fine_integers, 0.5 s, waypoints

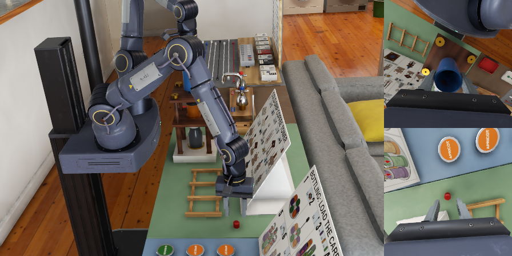R 467 -378 56, 0 0 -100, -99 14 0, 41. L 310 90 357, -1 0 -100, -37 93 0, 59. Base. Camera 474 -1479 933, -10 88 -46, 99 7 -7
46652,-37777,5596,-20552,23714,22,4100,30963,8984,35683,5983,-30777,-35,5892,0,0,0

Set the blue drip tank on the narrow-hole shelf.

46652,-37756,5608,-20552,23714,22,4100,30983,8990,34287,5971,-30793,-20,4957,3,16,-1
